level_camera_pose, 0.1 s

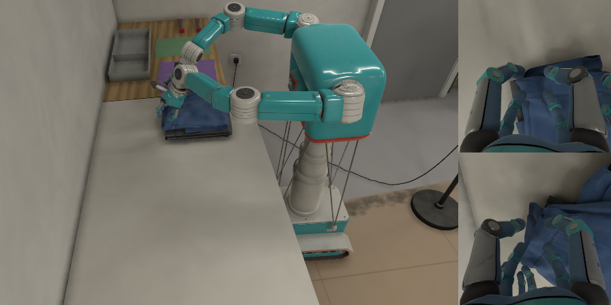R -243 838 1222, -46 88 -15, 82 34 -46, 38, tips 0 -26 123, 26 0 123, 0 26 123, -26 0 123. L -255 837 1103, -47 88 6, -55 -35 76, 38, tips 0 26 123, 26 0 123, 0 -26 123, -25 0 123. Base. Camera 946, 0 69 72, 100 0 0
R439710556454588485582534454038t500500500i500500500m500500500r500500500 L436709526453588506445465576038t500500500i500500500m500500500r500500500 B500500500

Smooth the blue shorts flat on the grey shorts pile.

R439713555454588485582534454038t500499500 L436713526453588506445465576039t500501500
